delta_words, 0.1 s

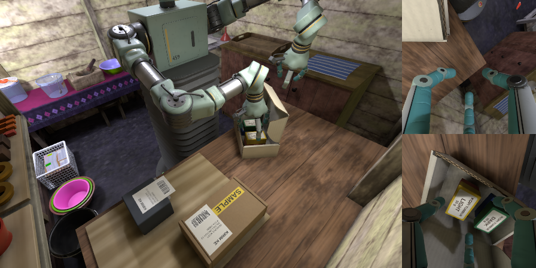R 190 531 590, 14 99 2, -3 -2 100, 100, tips 0 -58 147, 51 29 147, -50 29 147. L 338 400 740, 4 95 31, -55 -24 80, 57, tips 0 37 147, 31 -18 146, -32 -18 146. Base. Camera 1435, -4 68 73, 100 6 0

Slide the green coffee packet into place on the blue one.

R left 1 down 8 near 11 tipaway 11t500500500i500500500m501500500 L right 0 tipaway 0 open 1t500501499i500500500m500500501 B500500500
